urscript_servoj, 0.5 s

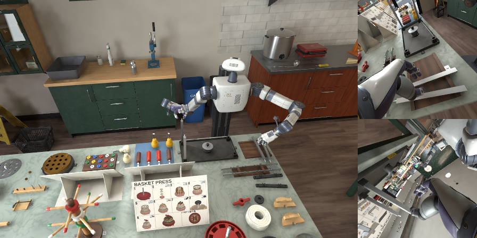R joints -30 19 85 122 133 -92 -141, 249 -461 201, 100 2 0, -2 100 -2, 36, tips 15 21 124, 24 72 125, 6 72 125, -10 40 66, -21 39 59. L joints 76 47 -74 95 112 -77 -36, 496 146 89, -23 2 -97, -10 99 4, 30, tips 15 -24 124, 24 -69 125, 6 -69 125, -10 -40 66, -22 -39 59. Torso joints 618. Base. Camera 1623 -580 1274, -78 6 -62, 10 99 -3
servoj([-0.5230, 0.3384, 1.4766, 2.1367, 2.3275, -1.5985, -2.4597]) # right
rq_move(160) # right
set_thumb([0.015, 0.021, 0.124]) # right
set_index([0.024, 0.072, 0.125]) # right
set_middle([0.006, 0.072, 0.125]) # right
set_ring([-0.010, 0.040, 0.066]) # right
set_little([-0.021, 0.039, 0.059]) # right
servoj([1.3285, 0.8251, -1.2841, 1.6537, 1.9547, -1.3356, -0.6234]) # left
rq_move(175) # left
set_thumb([0.015, -0.024, 0.124]) # left
set_index([0.024, -0.069, 0.125]) # left
set_middle([0.006, -0.069, 0.125]) # left
set_ring([-0.010, -0.040, 0.066]) # left
set_little([-0.022, -0.039, 0.059]) # left
set_torso([0.618])
set_base([0.000, 0.000, 0.0000])

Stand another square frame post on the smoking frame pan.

servoj([-0.5225, 0.3364, 1.4754, 2.1353, 2.3269, -1.6003, -2.4624]) # right
set_thumb([0.015, 0.022, 0.124]) # right
set_middle([0.006, 0.073, 0.125]) # right
set_little([-0.021, 0.039, 0.060]) # right
servoj([1.2684, 0.7649, -1.2986, 1.5959, 1.9792, -1.3318, -0.7463]) # left
rq_move(174) # left
set_thumb([0.015, -0.024, 0.125]) # left
set_index([0.024, -0.069, 0.126]) # left
set_little([-0.021, -0.039, 0.059]) # left
set_torso([0.619])
